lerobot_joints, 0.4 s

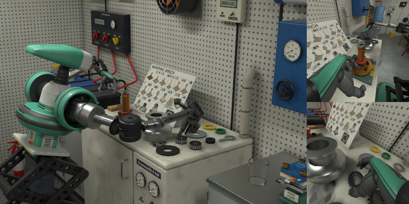R joints 87 76 -64 77 124 -75 -25, 556 -388 855, -24 40 -89, 86 50 0, 74, tips 15 3 124, 24 91 126, 6 91 125, -10 40 66, -21 39 60. L joints 77 63 -37 114 121 -78 10, 435 129 966, -44 -39 -80, -64 77 -3, 44, tips 15 -7 120, 15 -87 121, 7 -43 74, -10 -40 66, -21 -39 60. Torso joints 118. Base. Camera -666 -1875 1595, 55 78 -29, 82 -58 0
{"right_j1.pos": 86.9, "right_j2.pos": 75.9, "right_j3.pos": -63.7, "right_j4.pos": 76.8, "right_j5.pos": 124.2, "right_j6.pos": -74.7, "right_j7.pos": -25.2, "right_grip.pos": 77, "right_thumb_x.pos": 15.2, "right_thumb_y.pos": 2.6, "right_thumb_z.pos": 124.4, "right_index_x.pos": 23.5, "right_index_y.pos": 90.8, "right_index_z.pos": 125.7, "right_middle_x.pos": 6.3, "right_middle_y.pos": 91.4, "right_middle_z.pos": 125.3, "right_ring_x.pos": -9.6, "right_ring_y.pos": 40.2, "right_ring_z.pos": 65.6, "right_little_x.pos": -21.1, "right_little_y.pos": 39.1, "right_little_z.pos": 59.5, "left_j1.pos": 76.6, "left_j2.pos": 63.5, "left_j3.pos": -37.4, "left_j4.pos": 114.3, "left_j5.pos": 120.8, "left_j6.pos": -77.9, "left_j7.pos": 10.3, "left_grip.pos": 45, "left_thumb_x.pos": 15.0, "left_thumb_y.pos": -6.5, "left_thumb_z.pos": 120.0, "left_index_x.pos": 15.2, "left_index_y.pos": -87.0, "left_index_z.pos": 121.3, "left_middle_x.pos": 6.5, "left_middle_y.pos": -43.2, "left_middle_z.pos": 74.1, "left_ring_x.pos": -9.9, "left_ring_y.pos": -40.0, "left_ring_z.pos": 65.9, "left_little_x.pos": -21.0, "left_little_y.pos": -38.7, "left_little_z.pos": 59.8, "t1.pos": 118.0, "forward.pos": 0.0, "left.pos": 0.0, "turn_left.pos": 0.0}

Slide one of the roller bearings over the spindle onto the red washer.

{"right_j1.pos": 84.3, "right_j2.pos": 75.9, "right_j3.pos": -64.1, "right_j4.pos": 76.7, "right_j5.pos": 125.0, "right_j6.pos": -72.4, "right_j7.pos": -27.3, "right_grip.pos": 77, "right_thumb_x.pos": 15.3, "right_thumb_y.pos": 2.3, "right_thumb_z.pos": 124.4, "right_index_x.pos": 23.5, "right_index_y.pos": 91.0, "right_index_z.pos": 125.7, "right_middle_x.pos": 6.2, "right_middle_y.pos": 91.6, "right_middle_z.pos": 125.4, "right_ring_x.pos": -9.6, "right_ring_y.pos": 40.2, "right_ring_z.pos": 65.7, "right_little_x.pos": -20.9, "right_little_y.pos": 39.1, "right_little_z.pos": 59.6, "left_j1.pos": 76.6, "left_j2.pos": 63.5, "left_j3.pos": -37.4, "left_j4.pos": 114.3, "left_j5.pos": 120.8, "left_j6.pos": -77.9, "left_j7.pos": 10.3, "left_grip.pos": 45, "left_thumb_x.pos": 14.9, "left_thumb_y.pos": -6.5, "left_thumb_z.pos": 119.8, "left_index_x.pos": 15.2, "left_index_y.pos": -86.3, "left_index_z.pos": 121.3, "left_middle_x.pos": 6.5, "left_middle_y.pos": -43.3, "left_middle_z.pos": 74.2, "left_ring_x.pos": -9.9, "left_ring_y.pos": -40.6, "left_ring_z.pos": 65.6, "left_little_x.pos": -20.8, "left_little_y.pos": -38.6, "left_little_z.pos": 59.9, "t1.pos": 118.0, "forward.pos": 0.0, "left.pos": 0.0, "turn_left.pos": 0.0}
